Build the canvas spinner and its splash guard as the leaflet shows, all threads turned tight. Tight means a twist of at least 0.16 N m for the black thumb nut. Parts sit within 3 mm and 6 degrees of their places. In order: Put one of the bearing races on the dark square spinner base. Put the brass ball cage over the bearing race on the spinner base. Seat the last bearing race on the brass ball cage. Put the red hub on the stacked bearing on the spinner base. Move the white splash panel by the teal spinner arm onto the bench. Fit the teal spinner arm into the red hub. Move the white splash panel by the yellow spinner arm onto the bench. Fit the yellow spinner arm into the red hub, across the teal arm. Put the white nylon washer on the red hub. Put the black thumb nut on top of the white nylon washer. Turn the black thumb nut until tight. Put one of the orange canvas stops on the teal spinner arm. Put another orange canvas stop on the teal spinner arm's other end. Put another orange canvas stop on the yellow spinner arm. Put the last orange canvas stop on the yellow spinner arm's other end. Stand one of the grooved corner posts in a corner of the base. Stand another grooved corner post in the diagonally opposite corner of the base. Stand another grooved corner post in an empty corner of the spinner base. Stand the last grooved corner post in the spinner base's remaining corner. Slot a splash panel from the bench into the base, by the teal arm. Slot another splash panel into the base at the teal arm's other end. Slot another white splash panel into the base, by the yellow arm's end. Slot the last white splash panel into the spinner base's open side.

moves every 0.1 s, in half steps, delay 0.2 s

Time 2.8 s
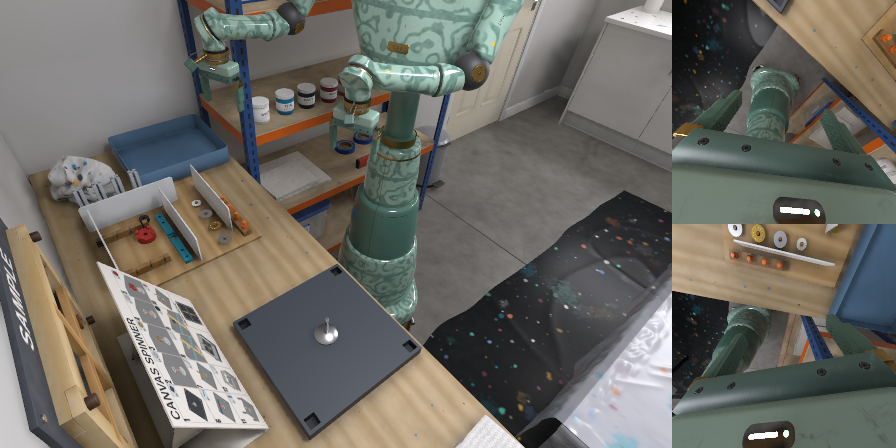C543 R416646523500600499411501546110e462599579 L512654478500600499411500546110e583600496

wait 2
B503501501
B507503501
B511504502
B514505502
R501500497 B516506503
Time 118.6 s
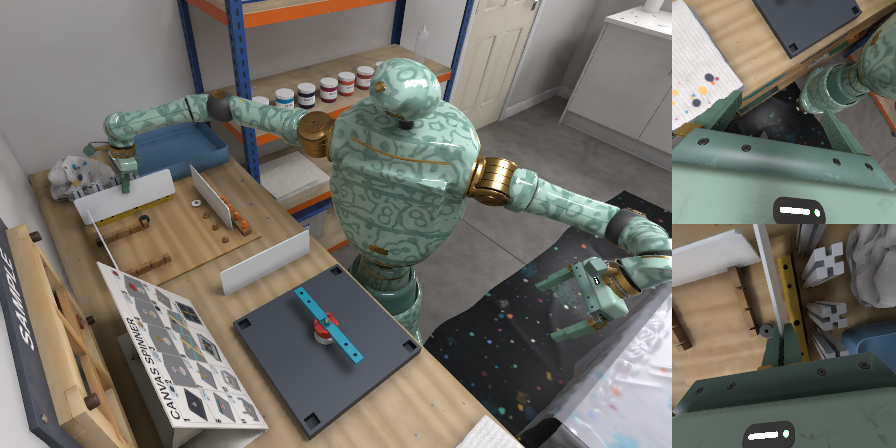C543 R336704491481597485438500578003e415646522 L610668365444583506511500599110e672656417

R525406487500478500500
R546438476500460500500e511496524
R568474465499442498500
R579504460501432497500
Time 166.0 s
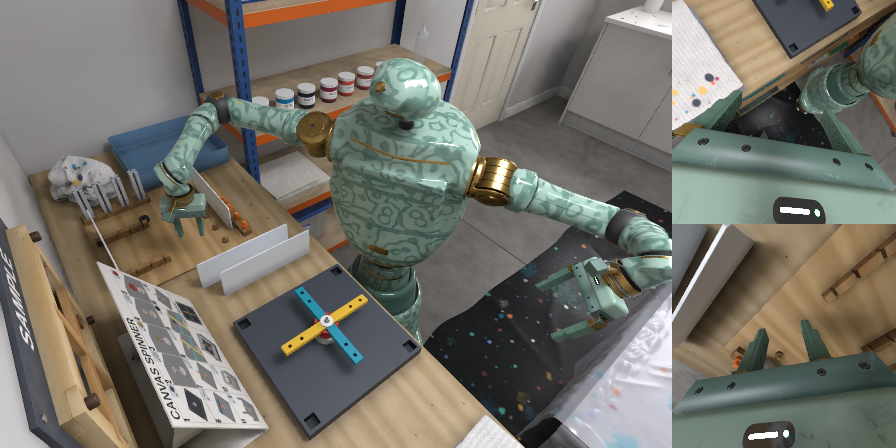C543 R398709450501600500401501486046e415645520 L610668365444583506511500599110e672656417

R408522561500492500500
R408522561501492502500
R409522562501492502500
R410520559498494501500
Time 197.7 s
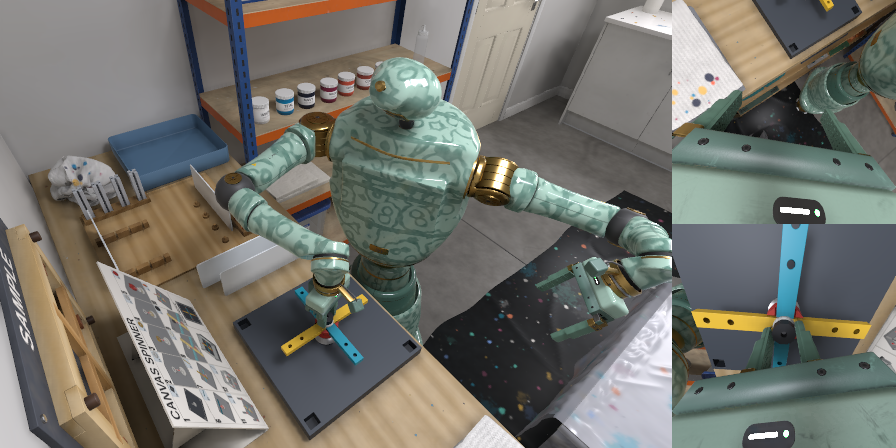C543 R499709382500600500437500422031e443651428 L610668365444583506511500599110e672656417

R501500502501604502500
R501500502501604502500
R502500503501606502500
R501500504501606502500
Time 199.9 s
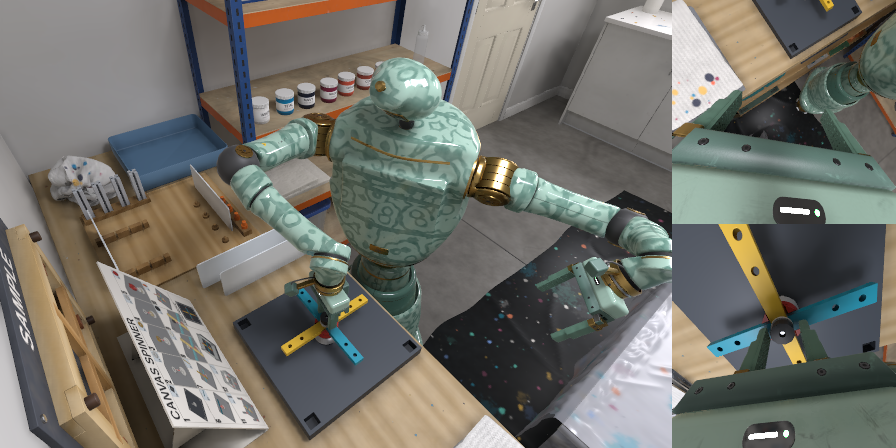C543 R499710383500600500450500587042e447631427 L610668364444583506511500599110e672656417

R500500500500396500500
R500500500500394500500
R500498500500394500500
R500498500499394498500
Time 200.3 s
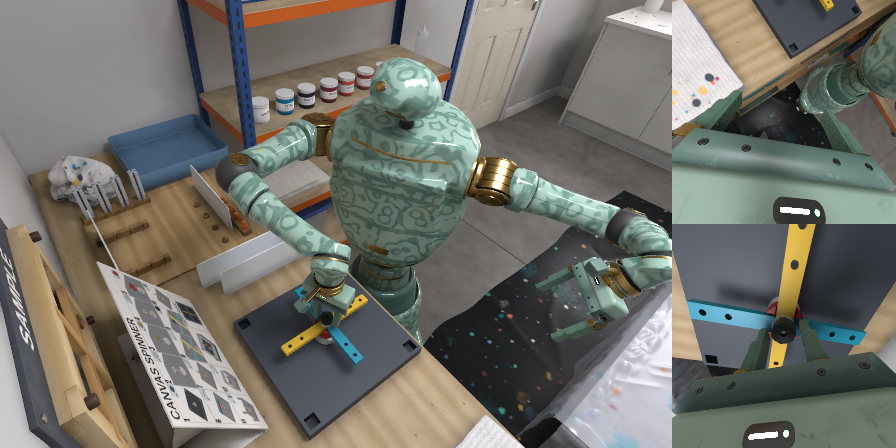C543 R499710383500600501408499538042e445637427 L610668364444583506511500599110e672656417

R500500500499394498500
R498500501500396500500
R498500501500396500500
R501500502500394500500
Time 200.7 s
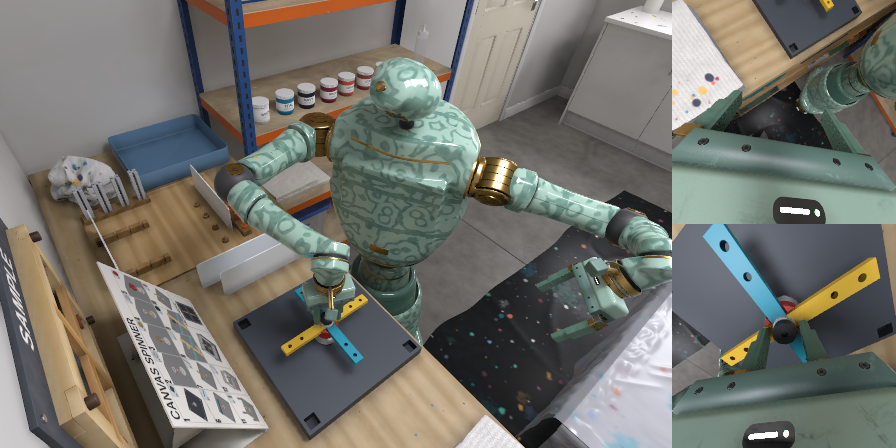C543 R499709383500600500408500461042e443644427 L610668365444583506511500599110e672656417

R501500502500394500500
R500498500500394500500e501538502
R500498500500396500500
R500500500500396500500
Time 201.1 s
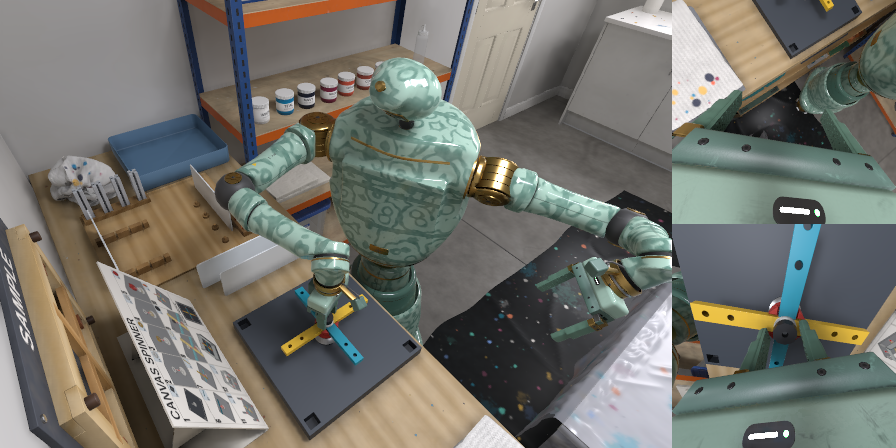C543 R499709383500600500462500408042e443650428 L610668364444583506511500599110e672656417

R501500502500394500500
R501500502500394500500
R500500500500394500500
R500498500500396500500e507536503
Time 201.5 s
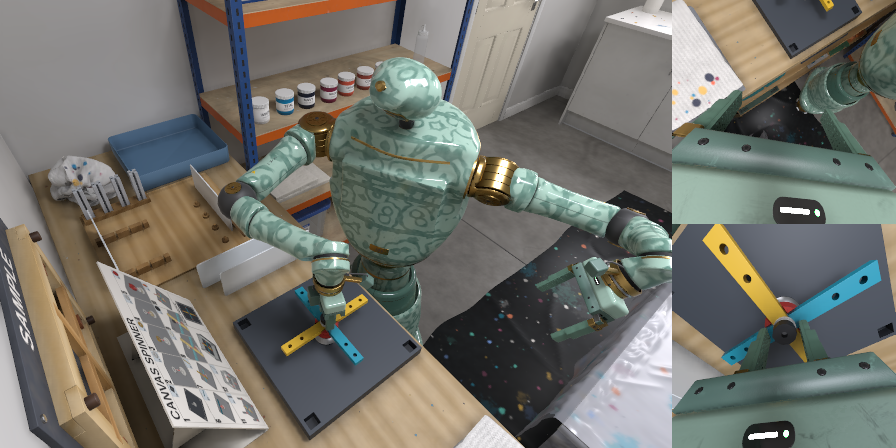C543 R499710383500600501539501408042e443658428 L610668364444583506511500599110e672656417

R500498500500396500500
R501500502502394499500
R500500500500394500500
R500500500499396498500
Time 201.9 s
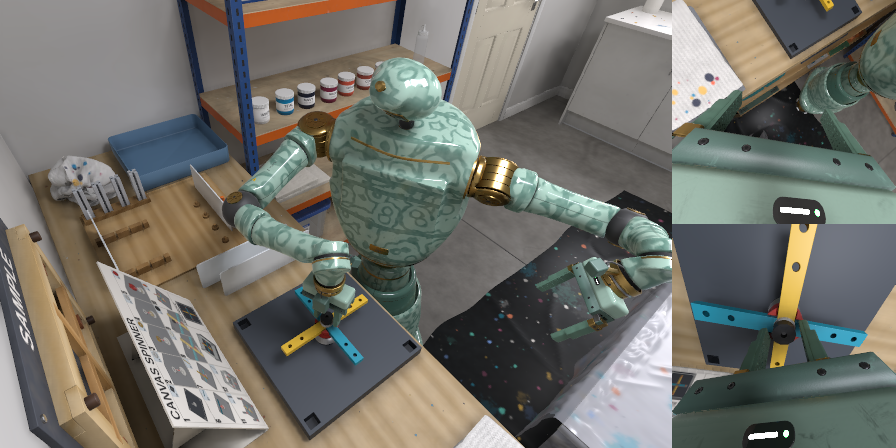C543 R499709383500600501592501462042e445665429 L610668364444583506511500599110e672656417

R500498500500394500500e512536504
R500498500500410500500
R500500500500452500500
R499500503500486500500
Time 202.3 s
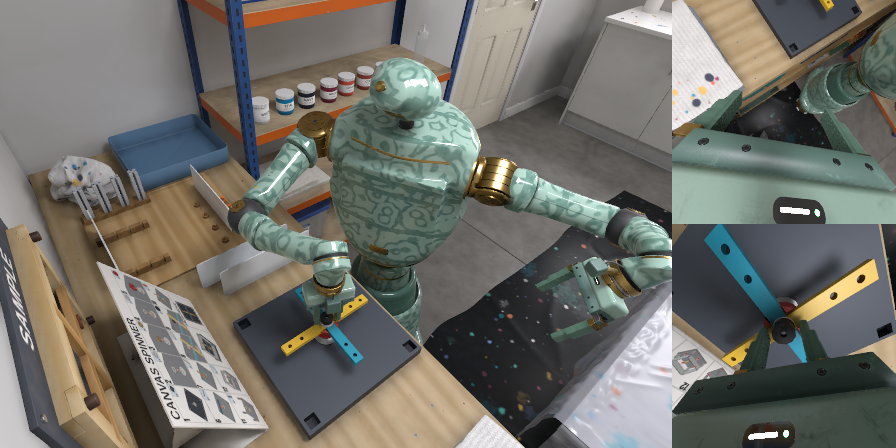C543 R499709383500600501593500538042e447671429 L610668365444583506511500599110e672656417

hold
hold
R500500500500500500481
hold
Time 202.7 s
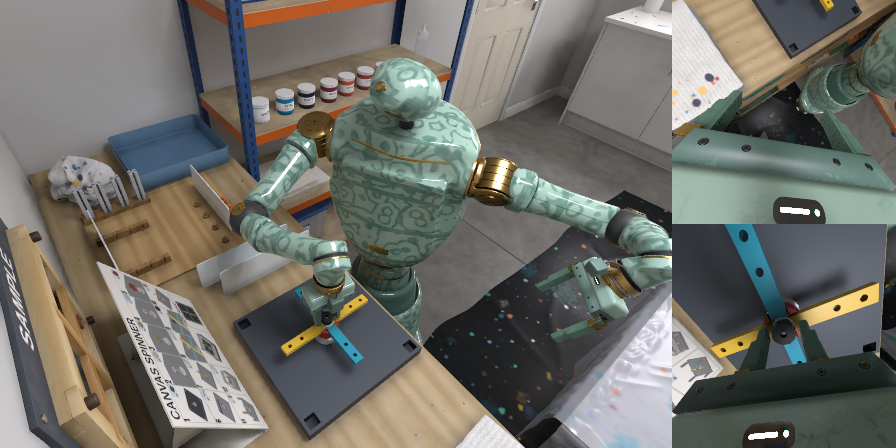C543 R499710383500600501587500549042e448674430 L610668365444583506511500599110e672656417

hold
hold
R501498502500518500500
R501498502500558500500
R501498502500590500500
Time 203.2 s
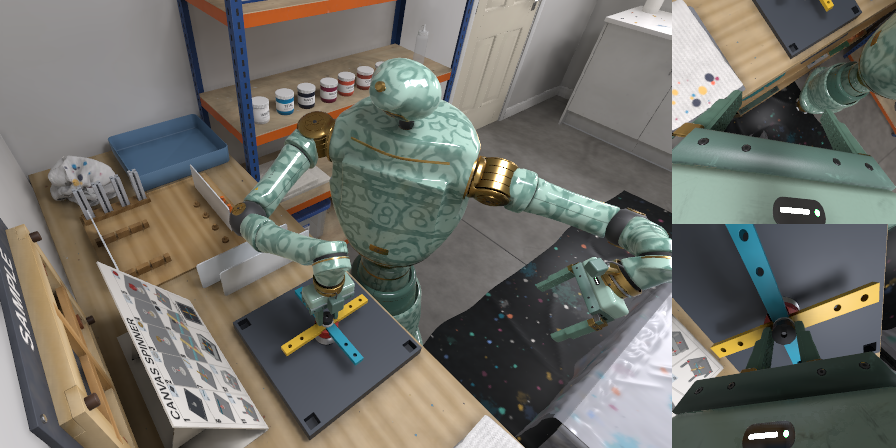C543 R499710383500600501587500549031e448674429 L610668365444583506511500599110e672656417

R501498502500602500500e489470498
R501498502500606500500
R501498502501606502500
R501498502501606502500
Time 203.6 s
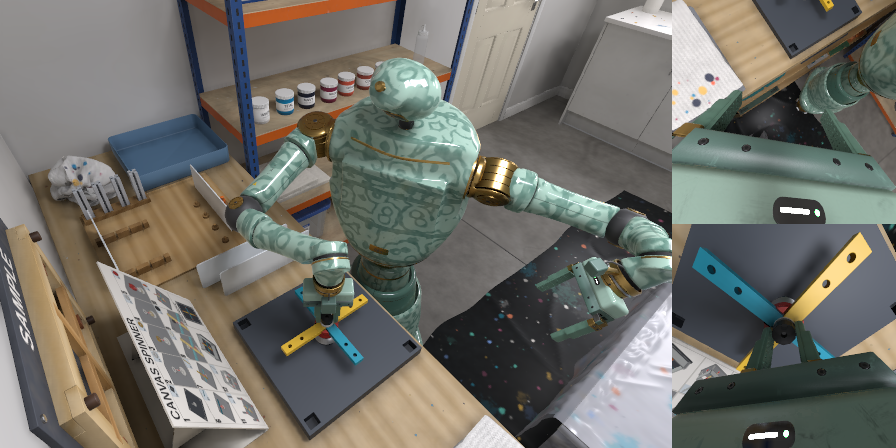C543 R499710383500600501599500485031e445667429 L610668364444583506511500599110e672656417

R501498502498606501500e493472497
R501498502501606502500
R501498502501606502500
R501498502501606502500
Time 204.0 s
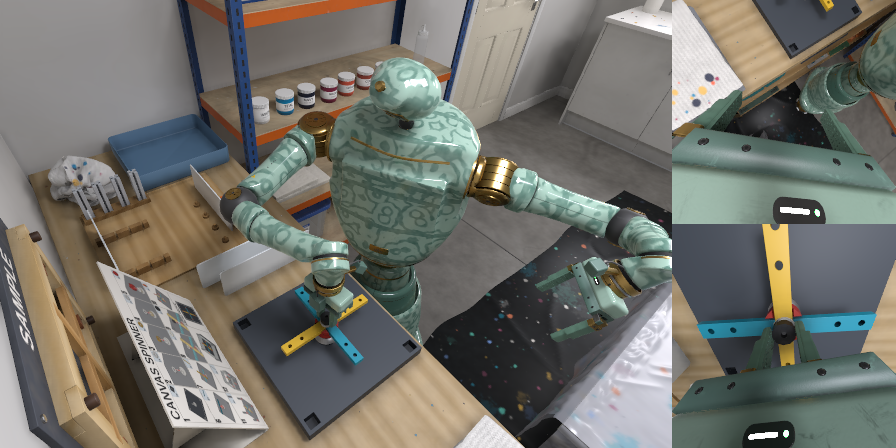C543 R499710383500600500566500425031e444661428 L610668364444583506511500599110e672656417

R501498502501606502500
R499498503500606500500
R499498503500606500500e499472498
R499498503501606502500
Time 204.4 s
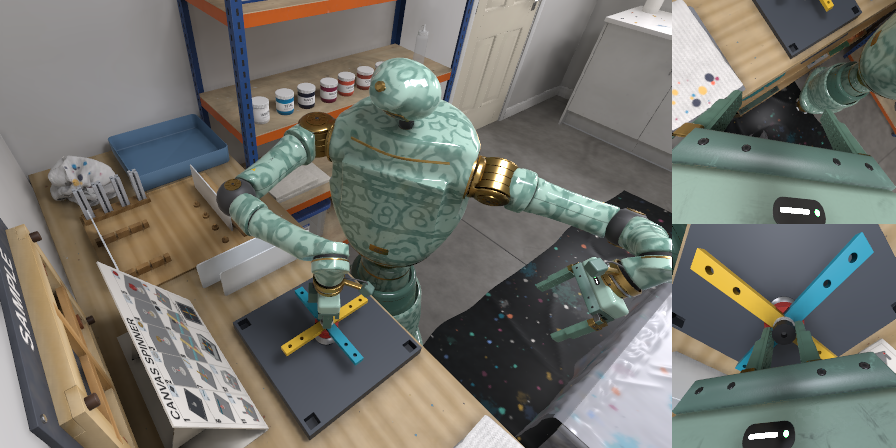C543 R499710382500600500494500400031e443654428 L610668365444583506511500599110e672656417

R502498503501604502500
R502498503501606502500
R501498504501606502500
R501498504501606502500
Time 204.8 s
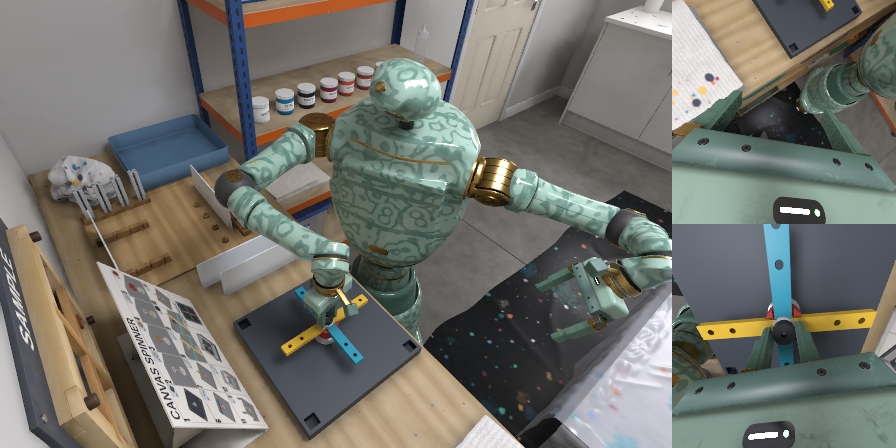C543 R499710382500600500425500434031e443648427 L610668364444583506511500599110e672656417

R501498504501606502500
R501498504501606502500
R501498504501606502500
R501500504501604502500e511474498
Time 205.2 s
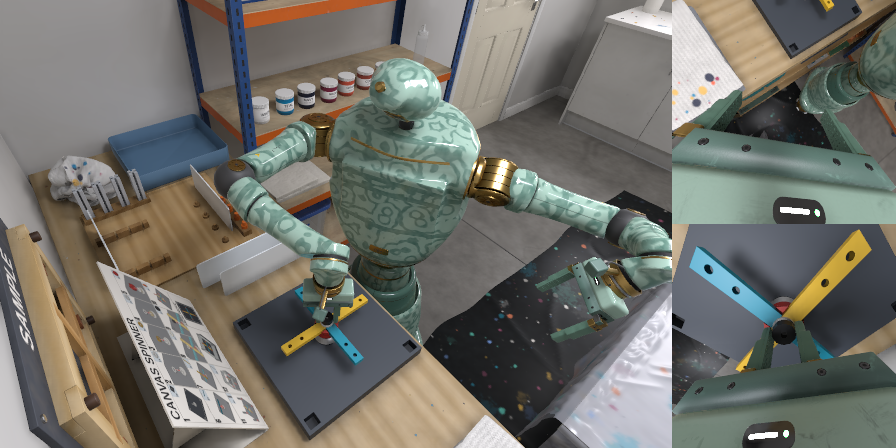C543 R499710382500600500400500507031e444640427 L610668364444583506511500599110e672656417

R501500504501604502500
R501500504501590502500
R501498504501550502500
hold
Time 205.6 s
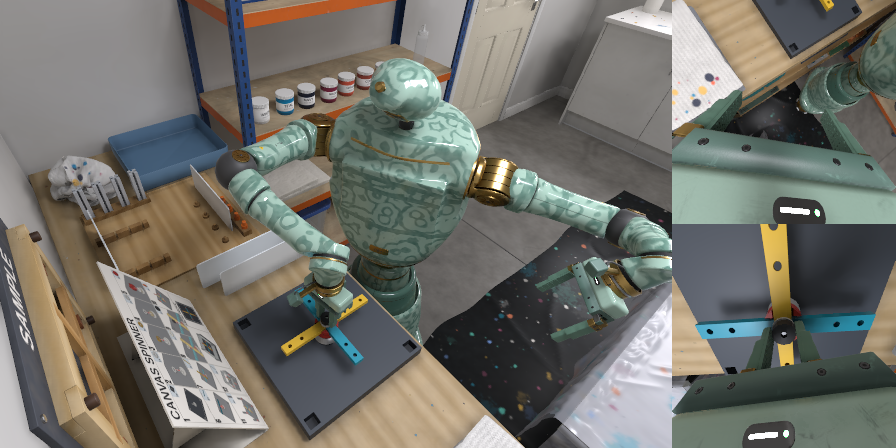C543 R499710382501600500434500575031e446634427 L610668364444583506511500599110e672656417

hold
hold
R501500504501500502511
R501500504501492502500
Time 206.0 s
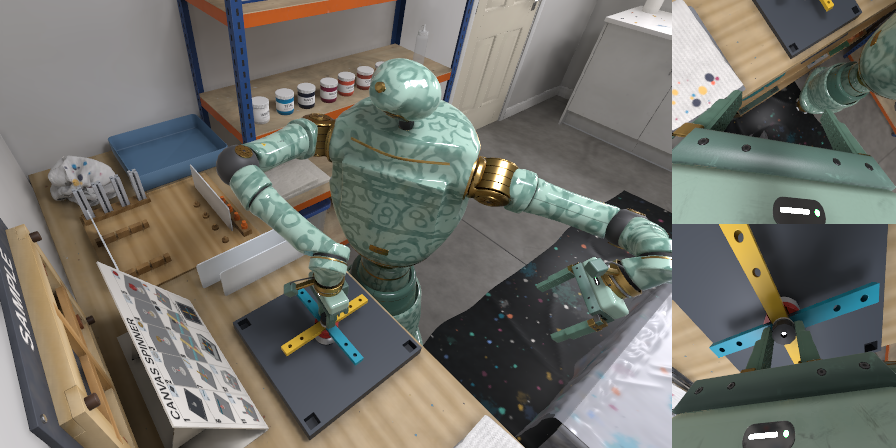C543 R499710382500600500452501588031e447631427 L610668364444583506511500599110e672656417

R499500503503454501500
R500500500503416501500
R500500500500398500500
R500498500499394498500
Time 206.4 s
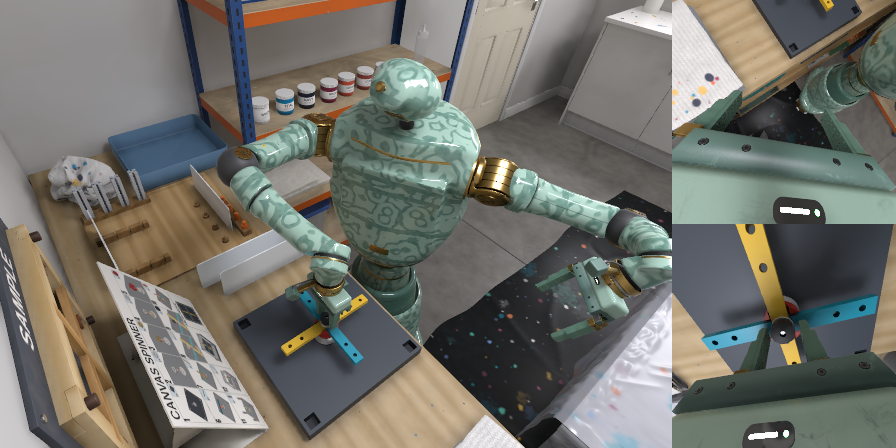C543 R499710383500600501434499575042e447633427 L610668365444583506511500599110e672656417

R500498500500394500500
R500500500500394500500
R500500500500396500500
R498500501500396500500
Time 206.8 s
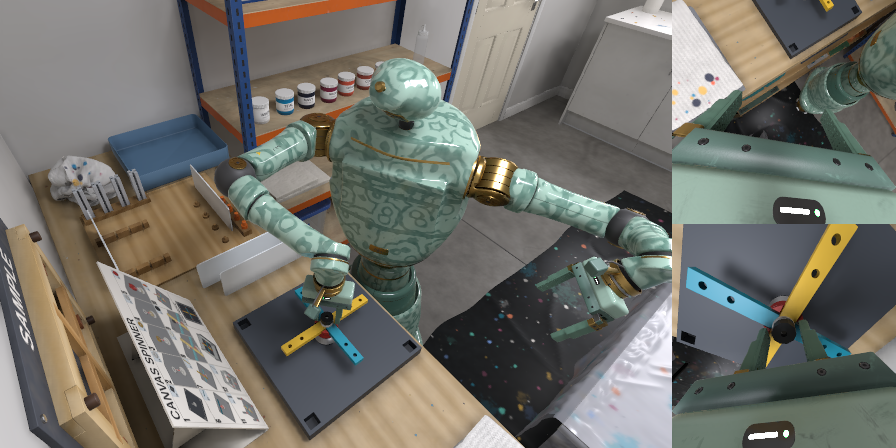C543 R499710383500600500400500507042e444640427 L610668365444583506511500599110e672656417

R498500501502394499500
R501500502502394499500
R501498502500394500500
R500498500500394500500
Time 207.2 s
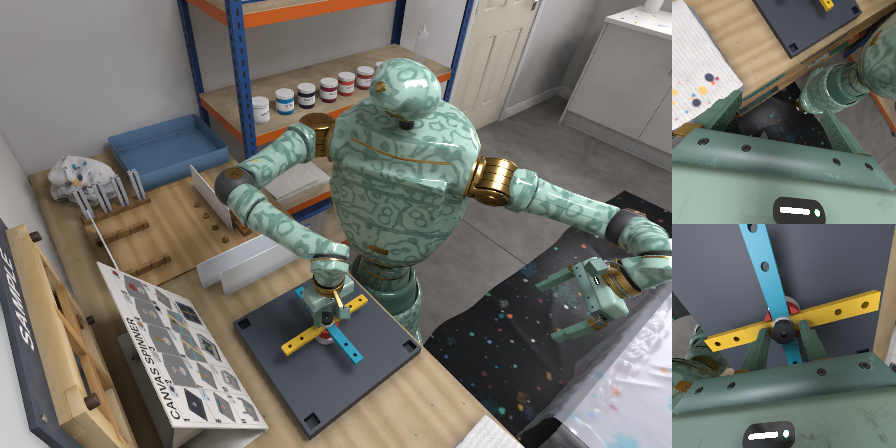C543 R499710382500600501424501435042e443647427 L610668365444583506511500599110e672656417

R500500500500394500500
R500500500499396498500e501540504
R500500500499396498500
R498500501500402500500
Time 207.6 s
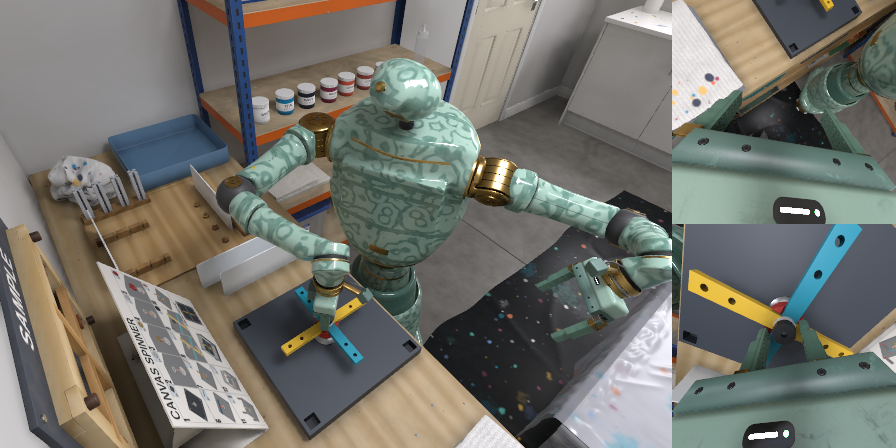C543 R499710382500600501503501400042e443655428 L610668364444583506511500599110e672656417

R501500502500438500500
hold
hold
R498498501500500500500
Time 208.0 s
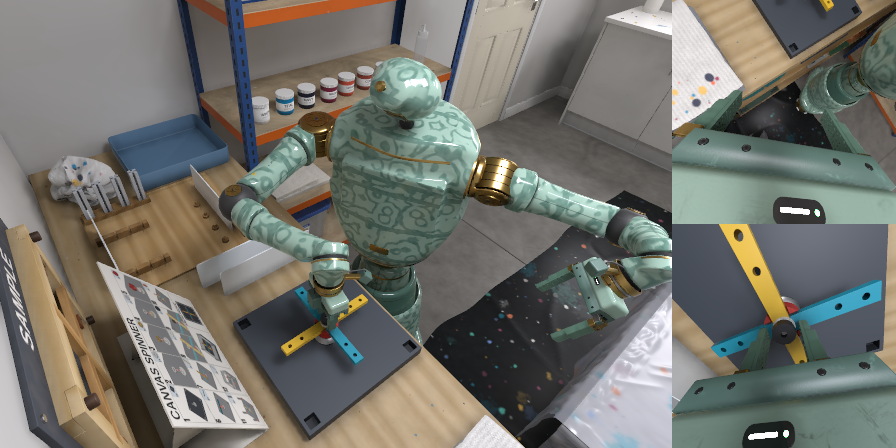C543 R499710382500600501548501412042e443660428 L610668364444583506511500599110e672656417

hold
hold
R501500502500500500481
hold
hold
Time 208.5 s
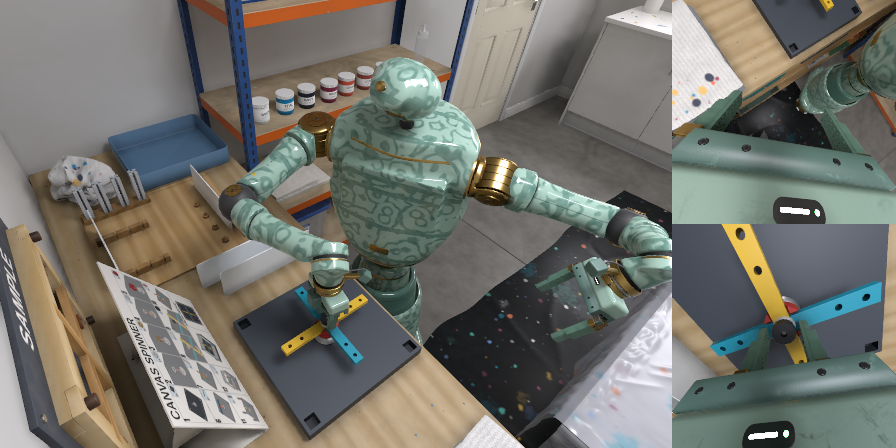C543 R499710382500600501548501412042e443659428 L610668364444583506511500599110e672656417

hold
R501500502500508500500
R501500502500542500500
R501500502500580500500
